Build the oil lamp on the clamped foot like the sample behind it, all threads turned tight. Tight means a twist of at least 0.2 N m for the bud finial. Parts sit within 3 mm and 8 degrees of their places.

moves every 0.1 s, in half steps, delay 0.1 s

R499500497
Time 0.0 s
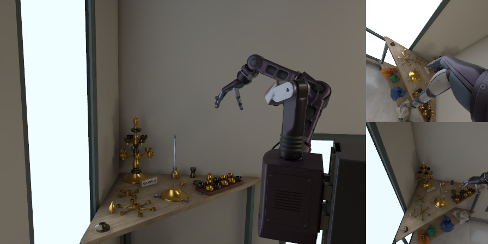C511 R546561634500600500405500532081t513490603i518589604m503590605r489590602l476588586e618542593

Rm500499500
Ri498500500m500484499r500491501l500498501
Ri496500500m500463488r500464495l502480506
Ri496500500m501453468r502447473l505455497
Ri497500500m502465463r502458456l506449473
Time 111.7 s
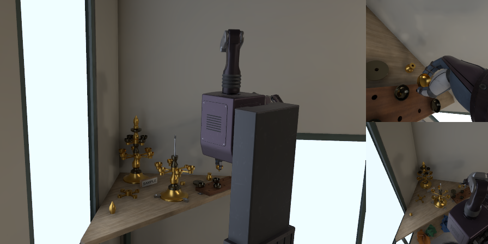C511 R544650719500600501487499599031t513516604i520559605m505560606r492534548l482534544e601566681

R412460440500478500500
R415458439500478500500r500501499l500501499
R416458437500478500500e460488518
R418458436500478500500
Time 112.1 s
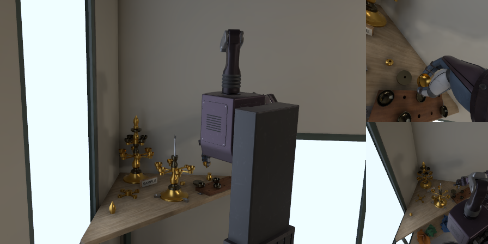C511 R527642708499600501472499596031t513516604i520559605m505560606r492535547l482535543e594565684

R422456433500478500500
R425458435498478499500r500501500
R430458439498480499500
R440470447500484500500e452490512
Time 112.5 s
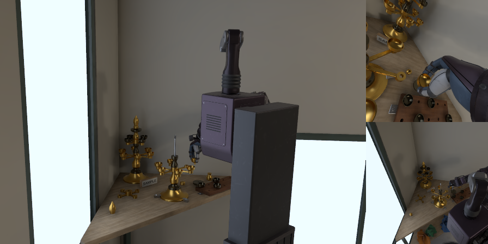C511 R513634695500600500458500591031t513516604i520559605m505560606r492536547l482535543e584563687

R456486460500488500500e458494508
R472498473500492500500e472496506
hold
hold
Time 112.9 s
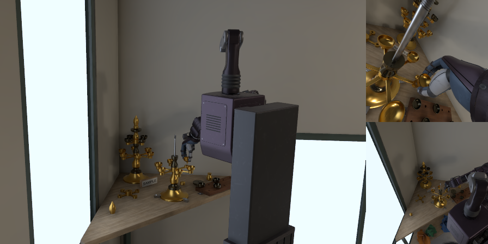C511 R506632690500600500453499588031t513516604i520559605m505560606r492536547l482535543e578562689

hold
hold
hold
R496506498t499512497
R494514500
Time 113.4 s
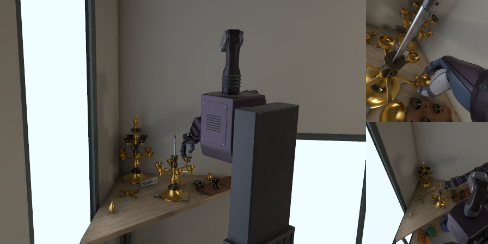C511 R506632690500600500453499588031t513516604i520559605m505560606r492536547l482535543e578563689

R496516498
R496514498
R499508497
hold
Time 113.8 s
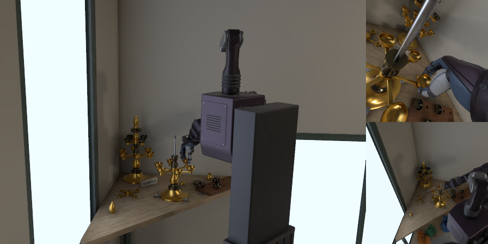C511 R506635690500600500453500588031t511516604i520559605m505560606r492536547l482535543e576564689

hold
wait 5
R502504494
R503508493t501509498i500497499m500495498
Rt500503500i500499500m500498500
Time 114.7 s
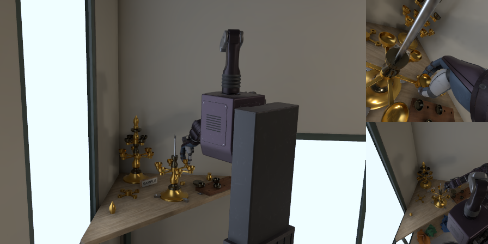C511 R506636690500600500453500588031t512516604i520559605m505561606r492536547l482535543e577565689

R502504496t500499500i500501500m500501500
Rt500497500i500503500m500503500
Rt500495500i500505500m500505500
Rt500492500i500510500m500509499r500500503l501498502
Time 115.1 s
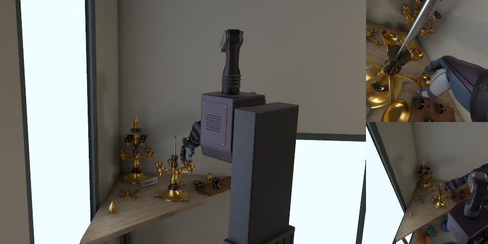C511 R506637690500600500453499588036t512514604i520562605m505563606r492536547l482535543e577565689

Rt501495500m500507499r500499503l501498503
Ri500505500r500498506l500499504
Rm500501500r500500503
R499484497r500500503l500500502
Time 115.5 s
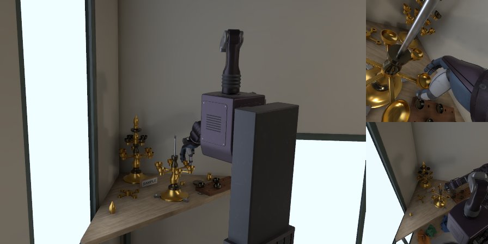C511 R506637690500600500453500588049t512509604i520570605m505571605r492534552l482533547e577565689

R499456497
R492434499499502502500t500505500i499498500m500499500r500499503l501500502
R482430501499504502500t501510500i499496500m500496500r500499501l500500501e497464503
R457442504498512506500t500504500i500498500m500498500r500500501l500500502e470464505
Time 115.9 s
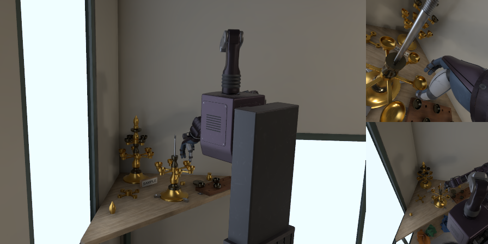C511 R506628690499600500454499589047t512511604i520569605m505570605r492534555l482533549e578560689

R427458509496520509500t500497500e430460506
R401472513495528511500i500501500e399456504
R389478517495530513500e385458496
R387482512496532516500e386468488
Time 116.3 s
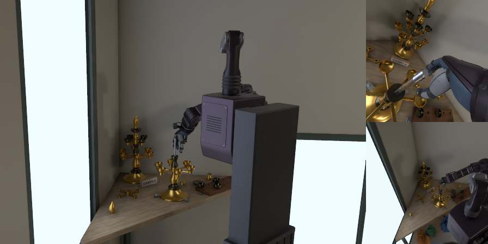C511 R491620692493600498467500594045t513511604i520568605m505568605r492534555l482533550e560552689

R389492506498534516500e395498482
R394506495498534516500e401524478
R397524483499534517500
R405542469499532517500
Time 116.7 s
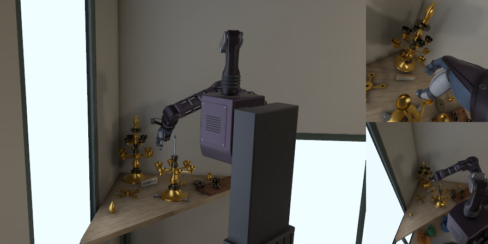C511 R469620693482598498489500599046t513510604i520568605m505568605r492534555l482533550e539555685

R414558458502532516500
R421568450502530516500
R432576446503528514500e414564441
R436580445503526514500
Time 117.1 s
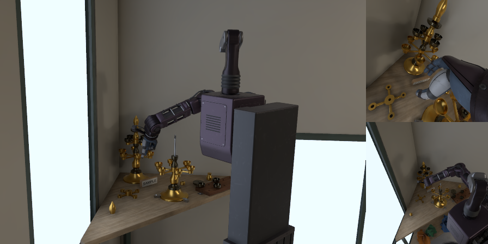C511 R450634684471596504513500599046t513510604i520568605m505568605r492534555l482533550e521567675

R442584448503524514500
R452586454502520512500
R463590465503516508500
R477584477502510505500e476578432
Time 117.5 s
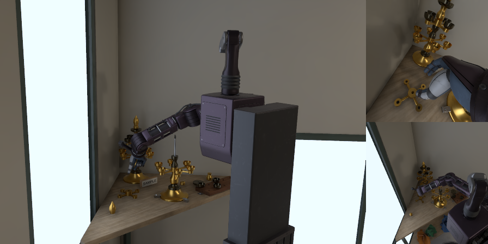C511 R441648677465593509526501597046t513510604i520568605m505568605r492534555l482533550e509582660

R489572489e494570448
R500550496e503548467
hold
hold
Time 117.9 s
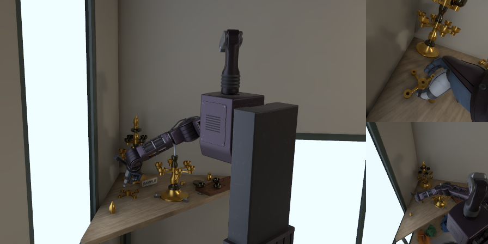C511 R438661675464593510529501596046t513510604i520568605m505568605r492534555l482533550e508592653

hold
R504520510
R508540518502500501500e507534479
R508546516e505544472
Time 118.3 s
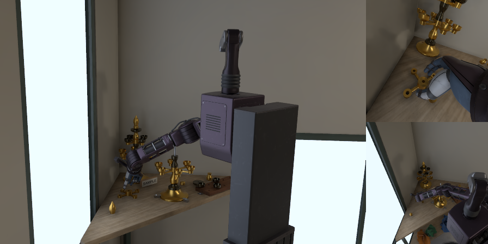C511 R439665677464593511529500596046t513510604i520568605m505568605r492534555l482533550e509594651

R505536509t500507500i500494500m500494500e501534470
R503520503t500513500i500488500m500488500e498522480
R501508498i500488500m500488500
R501502498t500511500i500488500m500488500
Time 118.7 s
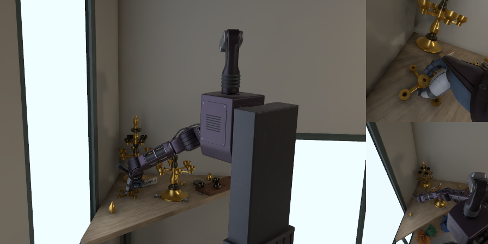C511 R440670678464593511529500596027t513519604i520559606m506560606r492534555l482533550e509599647

Rt500499500i500499500m500499500
Rt501509498i499496499m499496498l500500499
Rt502520494i498492497m499492496r500500497l500500498
Rt503526491i498488496m499488495l501500498
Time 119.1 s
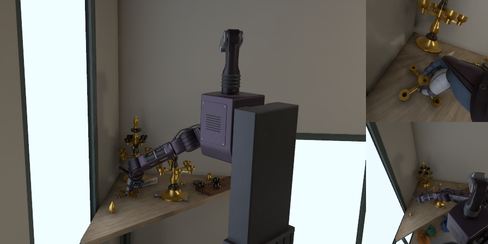C511 R440670678464593511528500596025t513520604i520557606m505558605r492534554l482533549e509599647

Rl501500498
Rt503526491i499486496m499486495r500500498l501500498
R495484496500498500500r499500498l500500498
R487454490500492500500t502522493i499488497m500488496r499500498l500500498
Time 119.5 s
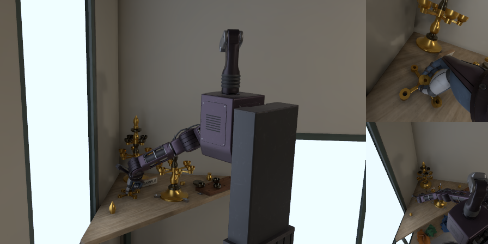C511 R440669678464593511528500596022t513521604i520555605m505557605r492534551l483533547e509599647

R474420485500486500500t502519494i498491497m500490496r500500498l500500498
R463400478500480500500t502520494r500501498
R462390476500474500500t502522493i498490497m500488496r500501498l500501498
R469388476500468500500t502525491i498488496m500487495r500501498e507440551
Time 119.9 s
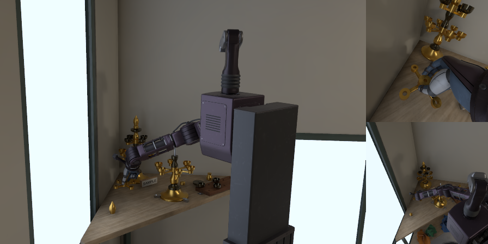C511 R433652674463593506516500599023t513521604i520555605m505557605r492535549l482533544e510591655

R485394483500462500500t503526490i498487496e521440560
R505406493500460500500r500501499l500501499e535446567
R523422503500458500500e553452572
R537436509500458500500e562460569
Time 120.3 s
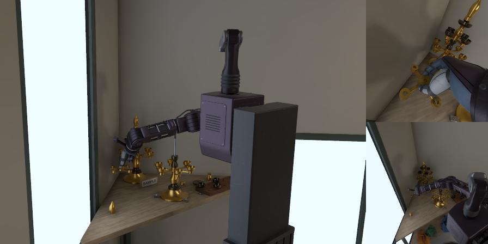C511 R433634673462593497490499599022t513522604i520556605m505557605r492536547l482535543e516581668

R546444510500458500500
R551448512500458500500
R555450514500458500500
R557454515498460499500
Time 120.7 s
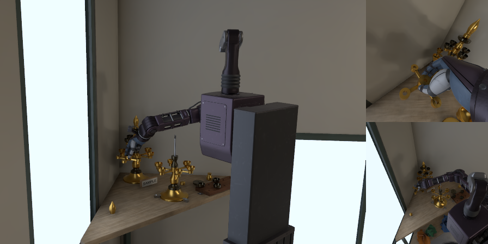C511 R442624675465593487462499593022t513522604i520556605m505557605r492536547l482535543e531574680

R559452514498458499500
R563450511500458500500e589458537
R570446507500458500500
R576446505500458500500
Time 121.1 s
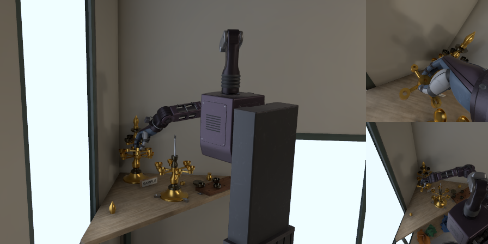C511 R457613678471593476435499576022t513522604i520556605m505557605r492536547l482535543e548567687

R581444503498458499500
R586442501500460500500
R592440497501460498500
R597438495501460498500
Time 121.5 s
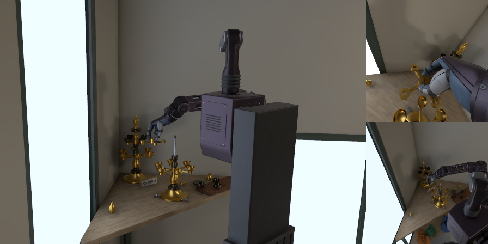C511 R474602678479593470417499556022t513522604i520556605m505557605r492536547l482535543e568559690

R594440493498460499500
R586446492498464499500
R568464493498472499500
R547488496498480499500
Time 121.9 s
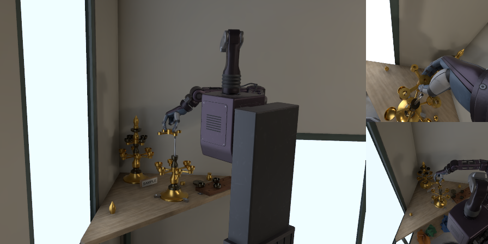C511 R489593677485593466407499538022t513522604i520556605m505557605r492536547l482535543e584556687

R526502495500488500500
R510504498t502525491
R501502498501498498500
hold
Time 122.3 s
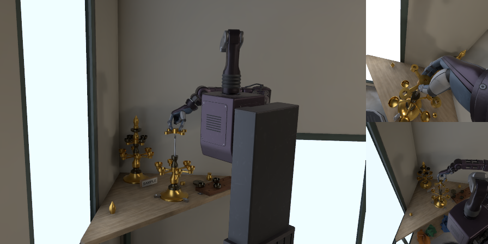C511 R493594677487593465405499532022t513522604i520556605m505557605r492536547l482535543e588556686

hold
hold
hold
R497502497500492500500
R496504494500486500500
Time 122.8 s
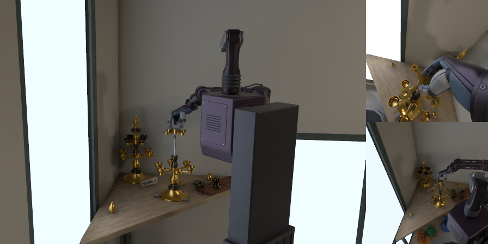C511 R493594677489593465404500529022t513522604i520556605m505557605r492536547l482535543e587557687

R495508496500486500500e493498501
R497508497500490500500
R499508497
R500508496
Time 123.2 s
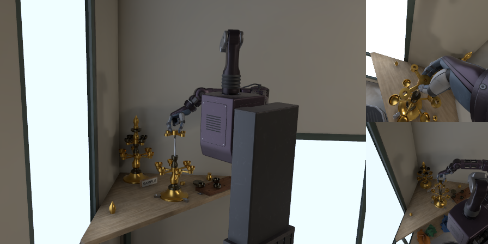C511 R492596677491593464403500524022t513522604i520556605m505557605r492536547l482535543e586557687

R500506496
hold
hold
hold
R499516497
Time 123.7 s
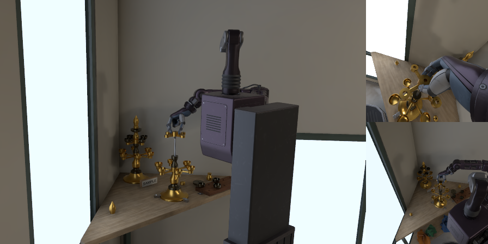C511 R492597676491593464403500524022t513522604i520556605m505557605r492536547l482535543e586557687

R499536497
R499560497
R500574496
R500578496
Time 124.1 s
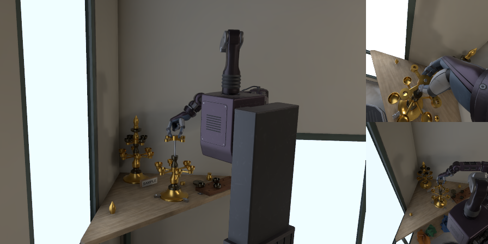C511 R492606676491593464403500524022t512522604i520556605m505557605r492536547l482535543e585561687

R500570496
R502556496
R502538496t501519494i499490497m500490496
R499520497t500507499i499497499m500496499
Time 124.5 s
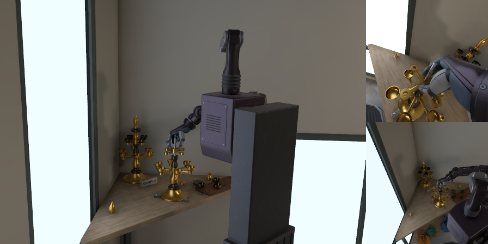C511 R492620676491593464403500524023t512522604i520555605m505558605r492536547l482535543e584566687

R499508497t500499500i500501500m500501500
Rt501497500i500503500m500503500
Rt501496500i500505500m500505500
Rt501488500i500513500m500512500r500500501l500499501
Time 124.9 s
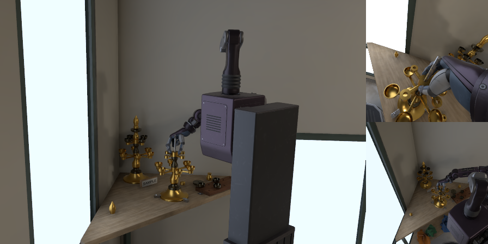C511 R492621676491593464403500524028t512519604i520558606m505560605r492536547l482535543e584567687

Rt500491500i500511500m500508500r500498505l500498505
Ri500506500r500499504l500499503
Rt500499500
R500484500r500500502l501500501
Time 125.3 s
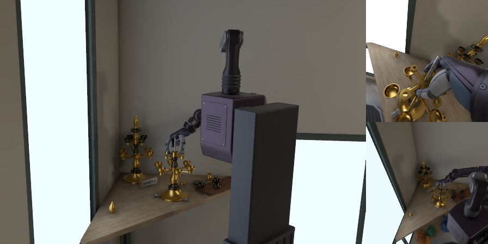C511 R492621676491593464403500524047t512510604i520569606m505569606r492534551l481533546e584567687

R500456504503500499500e506476500
R509444515505498498500t500499500i500502500m500501500
R520456530507496499500r500500502l500500501
R538486550507494499500l500500501
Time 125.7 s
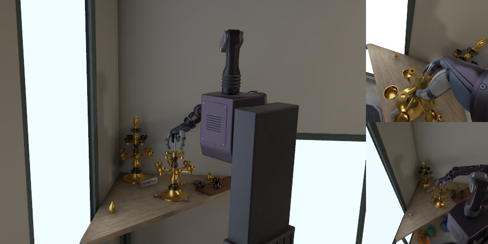C511 R493613679492594466403500523048t512509604i520569606m505569605r492534553l482533547e586562687

R553512570507496499500l500500501
R567530579508496497500r500500501l500500501
R576534577512494498500l500500501
R585532550519490497500l500500501
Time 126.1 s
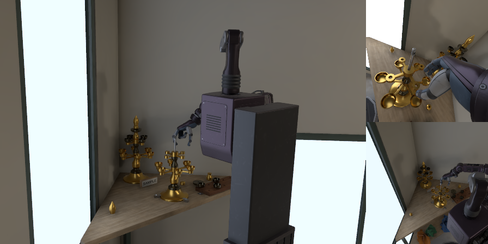C511 R506617695494596471402500519049t512509604i520570606m505570605r492534555l482533549e594564684

R595528511528486496500r500500501
R591536479531484493500
R577558467530484495500
R551584471523486497500
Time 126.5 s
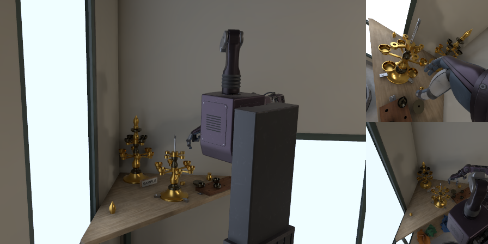C511 R524625695499599490400500510049t512509604i520570606m505570605r492534556l482533549e607564677

R525606482516490498500
R506612492510494498500e478522512
R499610497507498499500
R498592499504498500500
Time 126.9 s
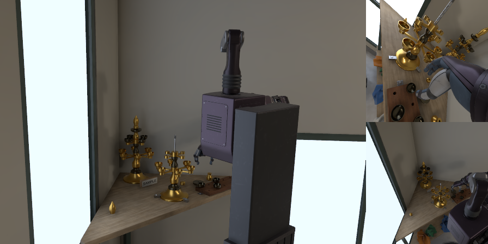C511 R527643693500600497400500505049t512509604i520570606m505570605r492534556l482533549e605568678

R499574497504498500500
R499548497
hold
R499504497
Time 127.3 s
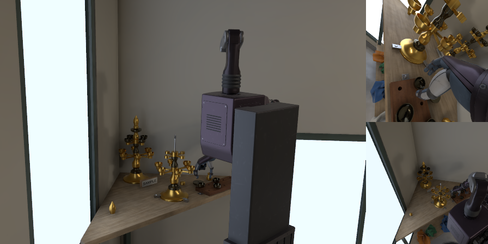C511 R527657693500600500400500503049t512509604i520570606m505570605r492534556l482533549e601573680

hold
hold
R491520505
R485540511
R483546510
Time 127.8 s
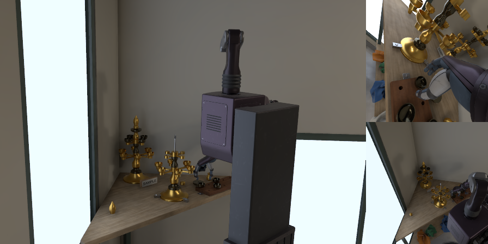C511 R527659694500600500400500504049t512509604i520570606m505570605r492534556l482533549e598575680

R489536506t500506500i500495500m500494500
R496522500502500501500t500512500i500488500m500488500
R499510497t500512500m500488500
Rt500501500i500499500m500499500
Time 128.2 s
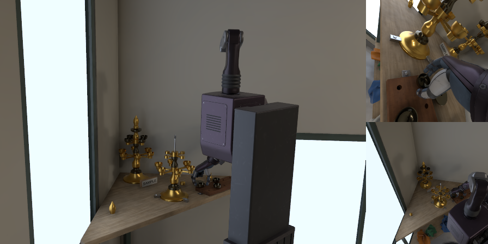C511 R525666695500600500400500503034t512516605i520563606m505562606r492534556l482533549e595578681

Rt501507498i499499499m500497498r500500499
Rt501514497i499495498m500494497r500500497l500500498
Rt501517496i499492498m500491497l501500498
hold
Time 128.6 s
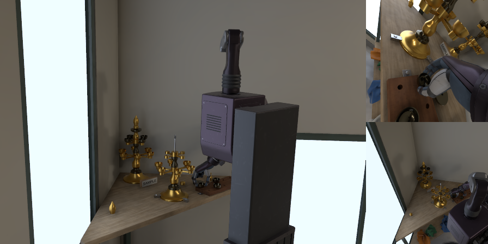C511 R525666695500600500400500503031t513518604i520561605m505561605r492534553l482533548e595578681

Rt501517496i499491498m500490497r500500498l501501498
Rr500500498l500500498
R499484497r500500498l500500498
R499458497
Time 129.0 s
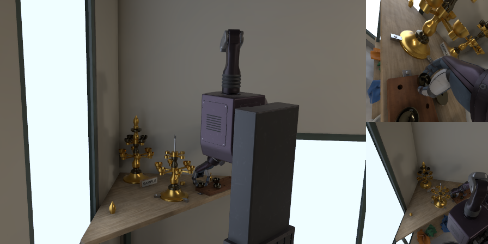C511 R525665695500600500400500503030t512518604i520561605m505561605r492534551l482533546e596578681

R499428497t501514497i499493499m500492498r500500498l500500498
R500406496t501512498i499495500m500493499r500500498
R500394496t501513497i499494499m500493498r500500498
R499386497t501515497i499493499m500492498l500501499
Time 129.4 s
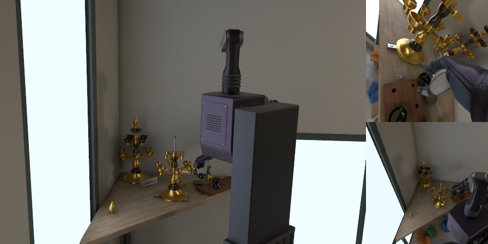C511 R525649695500600501400500504031t512518604i520561605m505561605r492534549l482533544e602570679

R495386496t501517496i499492498m499491497r499501499
R489388495
R469396496500496500500l500501499
R445408497498492499500m500491497r500501499e473480519
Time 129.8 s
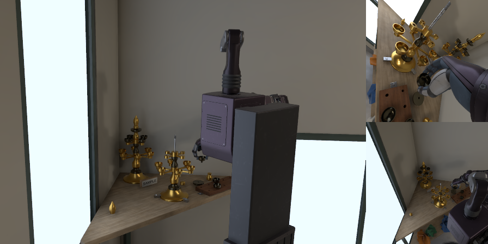C511 R522625695499600501400499502030t512518604i520560605m504561605r491535548l482535543e607564678

R420428495498488499500e441484534
R402448496500486500500e423488540
R392462488500484500500t501515497i499494499m500492498r500501499
R393472477500482500500t501512497i499495499m501494498
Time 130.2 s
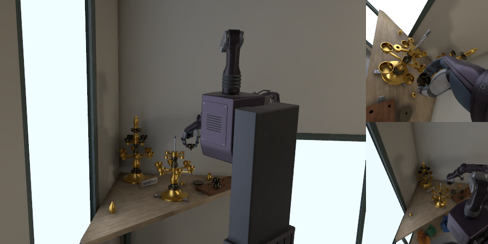C511 R506615694500600500400500494030t512518604i520560605m505561605r492536547l482535543e593562685

R399476467500482500500
R408482460502482501500
R425492461502484501500
R448508468500486500500
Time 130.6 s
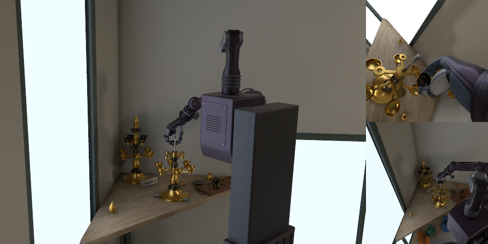C511 R487612688500600500402500482031t512517604i520561605m506561605r492536547l482535542e575562689

R471514481500492500500
R489510491
hold
hold
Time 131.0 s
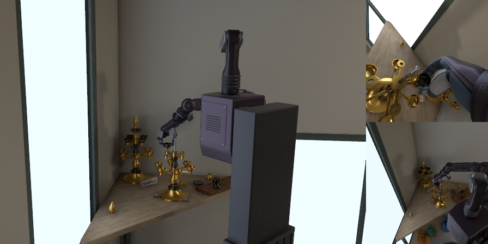C511 R484614686500600500402500478031t512517604i520561605m506561605r492536547l482535542e571563689

hold
R499506497
R497512497
R497516497e500498500
